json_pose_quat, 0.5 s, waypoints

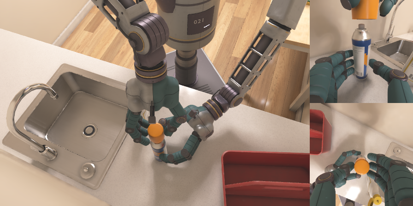R 725 -450 246, 25 -13 -96, -34 -94 4, 51, tips 0 -40 232, 37 34 234, 0 39 235, -37 34 234. L 732 -445 68, 21 -95 -22, -98 -22 0, 51, tips 0 41 231, 37 -37 234, 0 -39 234, -37 -38 234. Camera 1039 -497 968, -49 10 -86, 35 93 -10
{"right": {"position": [0.725, -0.450, 0.246], "rotation": [0.043, 0.975, -0.168, 0.136], "gripper": 0.051, "thumb": [0.000, -0.040, 0.232], "index": [0.037, 0.034, 0.234], "middle": [0.000, 0.039, 0.235], "ring": [-0.037, 0.034, 0.234]}, "left": {"position": [0.732, -0.445, 0.068], "rotation": [0.390, 0.609, -0.490, 0.487], "gripper": 0.051, "thumb": [0.000, 0.041, 0.231], "index": [0.037, -0.037, 0.234], "middle": [0.000, -0.039, 0.234], "ring": [-0.037, -0.038, 0.234]}}

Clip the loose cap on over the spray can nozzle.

{"right": {"position": [0.733, -0.454, 0.212], "rotation": [0.045, 0.975, -0.168, 0.142], "gripper": 0.036, "thumb": [0.000, -0.035, 0.231], "middle": [0.000, 0.033, 0.234]}, "left": {"gripper": 0.036, "thumb": [0.000, 0.024, 0.226], "index": [0.037, -0.029, 0.232], "middle": [0.000, -0.029, 0.232], "ring": [-0.037, -0.029, 0.232]}}
